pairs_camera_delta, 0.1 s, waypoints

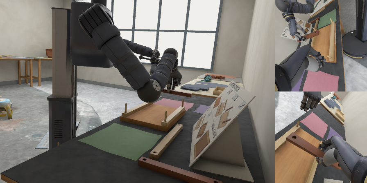R 185 -9 1150, -8 98 18, 46 -13 88, 23, tips 15 25 124, 24 63 126, 6 63 126, -10 42 56, -22 42 51. L 102 -58 1388, -7 98 19, -7 -19 98, 0, tips 14 -42 122, 24 -49 125, 6 -50 125, -10 -42 60, -21 -40 55. Base. Camera 1160, 8 -98 -19

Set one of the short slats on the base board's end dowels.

R: position x=+6 y=-11 z=+62 rotation rx=+0.3 ry=-0.8 rz=-0.7 grip=-14 thumb thumb_x=+2 thumb_y=+21 thumb_z=-6 index index_x=-2 index_y=-11 index_z=-3 middle middle_x=+0 middle_y=-9 middle_z=-4 ring ring_x=+0 ring_y=+0 ring_z=+0 little little_x=+0 little_y=+0 little_z=+0 | L: position x=+0 y=+0 z=+0 rotation rx=-0.1 ry=-0.3 rz=+0.1 thumb thumb_x=+0 thumb_y=+0 thumb_z=+0 index index_x=-1 index_y=+1 index_z=+0 middle middle_x=-1 middle_y=+1 middle_z=+0 ring ring_x=+0 ring_y=+0 ring_z=-2 little little_x=+0 little_y=+0 little_z=-1 | base forward=+0 left=+0 turn_left=+0.0
